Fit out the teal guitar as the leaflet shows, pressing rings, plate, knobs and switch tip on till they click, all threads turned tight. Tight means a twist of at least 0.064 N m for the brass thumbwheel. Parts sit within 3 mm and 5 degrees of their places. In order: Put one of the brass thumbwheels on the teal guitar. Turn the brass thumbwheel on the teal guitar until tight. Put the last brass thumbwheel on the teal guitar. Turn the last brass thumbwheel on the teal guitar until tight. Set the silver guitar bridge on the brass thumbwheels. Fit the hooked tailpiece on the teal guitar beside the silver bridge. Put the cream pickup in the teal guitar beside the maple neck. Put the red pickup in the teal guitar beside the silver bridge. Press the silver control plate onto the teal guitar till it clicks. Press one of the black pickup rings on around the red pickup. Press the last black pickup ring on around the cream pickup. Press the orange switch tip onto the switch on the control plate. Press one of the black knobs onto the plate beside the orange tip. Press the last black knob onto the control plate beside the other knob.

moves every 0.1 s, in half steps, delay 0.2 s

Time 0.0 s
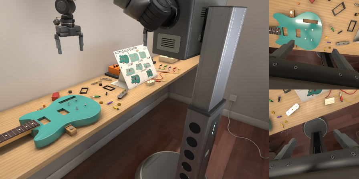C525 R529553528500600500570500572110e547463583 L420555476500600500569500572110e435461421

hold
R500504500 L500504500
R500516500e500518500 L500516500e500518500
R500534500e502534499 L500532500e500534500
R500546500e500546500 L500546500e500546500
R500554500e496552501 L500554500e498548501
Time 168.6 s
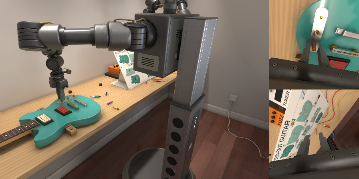C525 R528565604500600500600500508028e586483620 L398623470500600500579500439022e407527417

L493454559500498500500e493468550
L488468588e491462587
L484488603500496500500e495476604
L484500610
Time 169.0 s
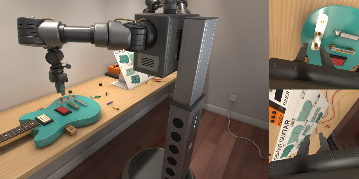C525 R528564604500600500600500508028e586483620 L398615476500600501580500440036e406522421

L484504610500496500500
L484504608
L485506607501498502500
L487522600501498502500
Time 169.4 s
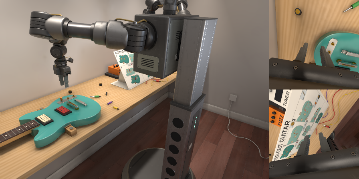C525 R528565605500600500600500508028e586483620 L394613499500600500581500442036e406520445

L488546588501496502500
L491560557
L495558525
L497542503
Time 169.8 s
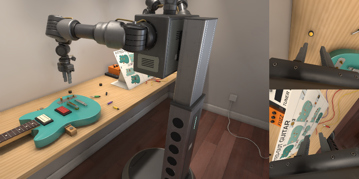C525 R528565605500600500600500508028e586483620 L392618521500600500583500444036e412525468

L497518497
L500504500
hold
hold
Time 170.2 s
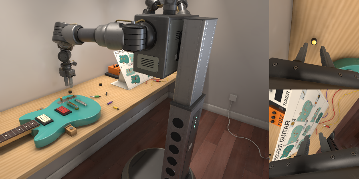C525 R528565604500600500600500508028e586483620 L391627524500600500583500444036e414532473

hold
hold
L499498498
hold
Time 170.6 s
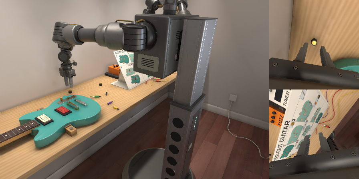C525 R528565605500600500600500508028e586483620 L391627524500600500583500444036e414532473

hold
hold
L500516500
L500532500499500498500
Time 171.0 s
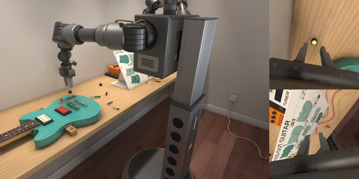C525 R528565605500600500600500508028e586483620 L391627524500600500583501444036e414532473

L501540502
L501538502
L500534500
L500528500
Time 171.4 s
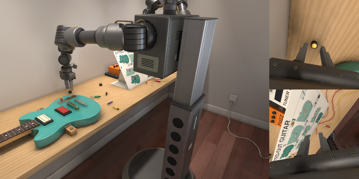C525 R528565605500600500600500508028e586483620 L391633524501600500583499444036e416536475

L500516500
hold
hold
L500498500500500500476
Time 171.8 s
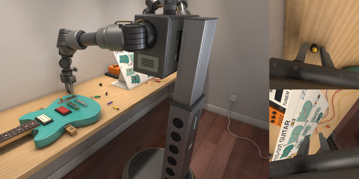C525 R528565605500600500600500508028e586483620 L391638524500600500583500444036e417540477

hold
hold
hold
hold
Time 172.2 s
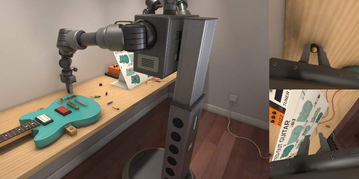C525 R528565605500600500600500508028e586483620 L391638524500600500583500444021e417540477

hold
L500478500
L499450498
L501420496
L505404488
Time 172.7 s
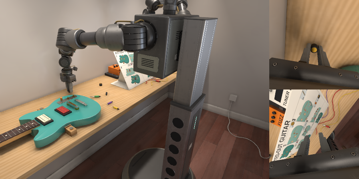C525 R528565605500600500600500508028e586483620 L391635525500600500583500444021e416539476

L513410460500502500500
L522432428e470442411
L527462406499502498500
L532486394499504498500
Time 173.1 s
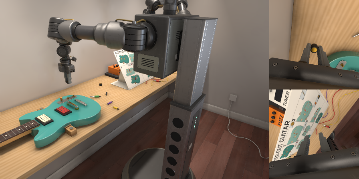C525 R528565605500600499600500508028e586483620 L393616519499600500582501443021e412526467

L532498389499504498500
L535502391499504498500
L534506395499504498500
L530512402
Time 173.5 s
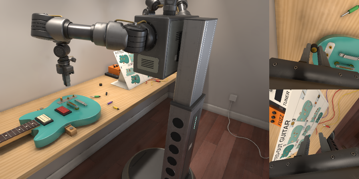C525 R528565604500600500600500508028e586484620 L399613496500600500581500441021e406521443

L521526433e503510442
L509538468
L501528491500502500500
hold
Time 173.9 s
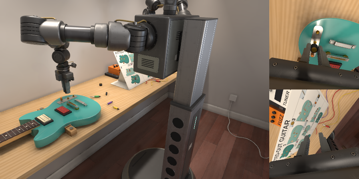C525 R528564604500600500600500508028e586483620 L404617479500600500580500440021e406523424

hold
L502498499
hold
hold
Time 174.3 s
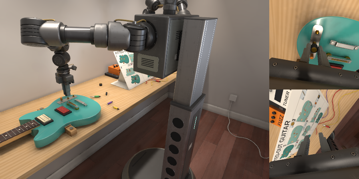C525 R528565605500600500600500508028e586483620 L404619479500600500579500439021e406524424

hold
L501500502
hold
hold
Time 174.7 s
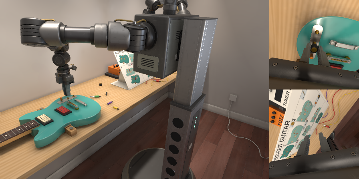C525 R528565605500600500600500508028e586483620 L404619479500600500580500439021e406524424

hold
L500508500
L500516500498500501500
L500520500
L501518502
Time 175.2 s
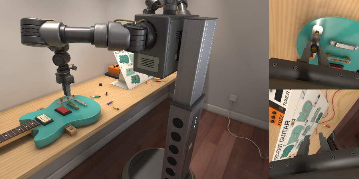C525 R528565605500600500600500508028e586483620 L404620479500600500580500439021e406525424

L502516499
L500516500
hold
hold
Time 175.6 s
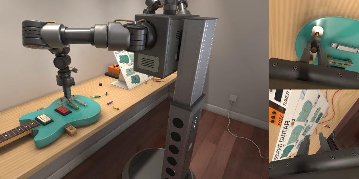C525 R528565605500600500600500508028e586483620 L405624479500600499580500439021e406527425

hold
L500510500
L500518500
L500524500
L500528500
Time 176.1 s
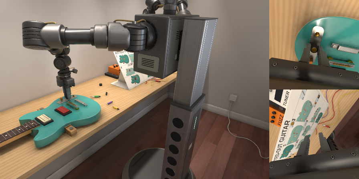C525 R528565604500600500600500508028e586483620 L405624479500600500580500439021e406528425

L500530500
hold
hold
hold
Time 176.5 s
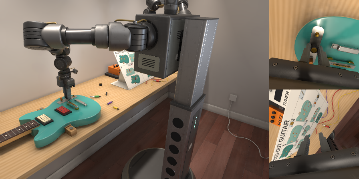C525 R528565604499600500600501509028e586483620 L405625479499600500580501439021e406528426

L500516500
L500508500
L500502500
L500498500
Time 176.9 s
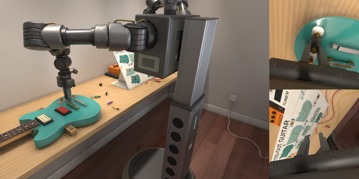C525 R528565604500600500600500508028e586483620 L405625479499600500580500439021e406528426

L500496500
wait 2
L500496500500500500510
L500496500500500500508
hold
